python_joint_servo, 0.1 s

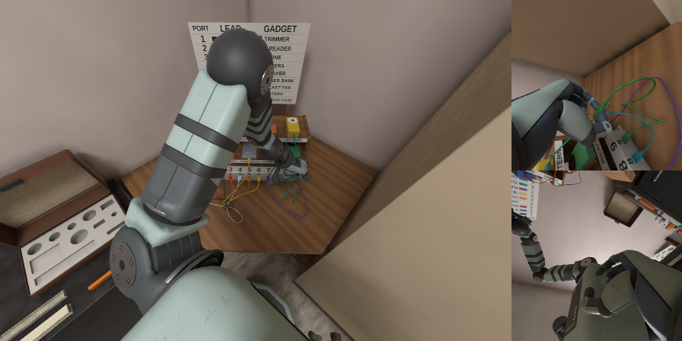R joints -15 49 120 112 18 -69 31, 151 -53 982, 33 26 91, -35 93 -14, 14, tips 15 21 91, 14 58 92, 6 36 62, -9 34 55. L joints 135 3 -13 115 -34 10 -62, 506 186 971, 18 14 -97, -61 79 -1, 3, tips 16 -27 90, 15 -49 91, 6 -38 53, -8 -36 47. Torso joints 783. Base. Head 39 52. Camera 110 47 1510, 48 39 -78, 64 -77 0
right.servo_j([-0.253, 0.853, 2.099, 1.951, 0.311, -1.211, 0.541])
right.gripper.move(0.014)
right.move_thumb(0.015, 0.021, 0.091)
right.move_index(0.014, 0.058, 0.092)
right.move_middle(0.006, 0.036, 0.062)
right.move_ring(-0.009, 0.034, 0.055)
left.servo_j([2.352, 0.044, -0.221, 2.007, -0.593, 0.167, -1.086])
left.gripper.move(0.003)
left.move_thumb(0.016, -0.027, 0.090)
left.move_index(0.015, -0.049, 0.091)
left.move_middle(0.006, -0.038, 0.053)
left.move_ring(-0.008, -0.036, 0.047)
torso.move(0.783)
base.move(0.000, 0.000, 0.000)
head.move(0.688, 0.901)

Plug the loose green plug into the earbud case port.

right.move_thumb(0.015, 0.020, 0.091)
right.move_index(0.014, 0.057, 0.092)
right.move_middle(0.006, 0.037, 0.062)
right.move_ring(-0.009, 0.034, 0.054)
left.servo_j([2.291, 0.171, -0.315, 1.900, -0.650, 0.079, -1.168])
left.gripper.move(0.001)
left.move_thumb(0.016, -0.033, 0.087)
left.move_index(0.016, -0.043, 0.088)
left.move_middle(0.006, -0.038, 0.052)
